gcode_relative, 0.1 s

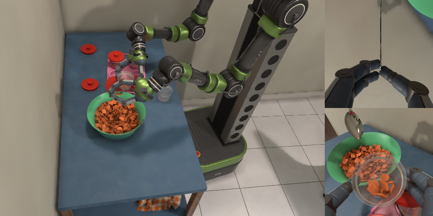R 607 11 925, 64 53 -56, 64 -77 0, 63, tips 0 -40 145, 12 41 146, -12 39 146. L 717 210 1062, 93 -30 -19, 9 72 -69, 0, tips 0 9 144, 12 -4 146, -12 -5 145. Base. Camera 886 945 1839, -31 -59 -75, -93 35 11

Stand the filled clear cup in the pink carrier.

T1 G91 G1 X0.0 Y0.0 Z0.0 A0.0 B0.0 C0.0 S48.2
T2 G91 G1 X-4.6 Y6.0 Z-21.6 A-4.5 B1.2 C1.1 S0.0
